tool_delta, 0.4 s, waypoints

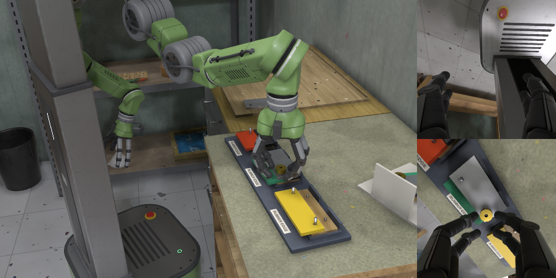R 124 539 785, 0 100 0, 95 0 -31, 27, tips 18 -22 147, 18 22 146, -18 19 146, -18 -19 146. L -410 913 1470, -36 91 -22, 53 0 -85, 126, tips 18 74 147, 18 -74 147, -18 -74 147, -18 74 147. Base. Camera 1465, -3 50 86, 100 5 0

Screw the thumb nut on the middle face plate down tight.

R507514499499500397499t500500499i500500500m500502501r500498501 L500500500 B500500500
